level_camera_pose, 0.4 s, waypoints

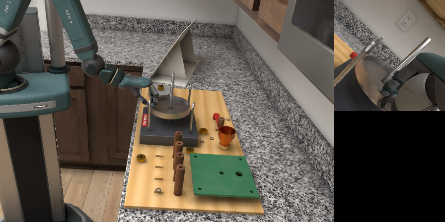R -20 522 980, 43 90 0, 90 -43 1, 0, tips 15 40 123, 21 52 125, 5 54 125. Base. Camera 1556, 4 49 87, 100 -8 0
R495631495543590500590457501000t500500500i500500500m500500500 B500500500

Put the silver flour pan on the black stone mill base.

R495642495543590500590457501000t504538479i497471483m501484491
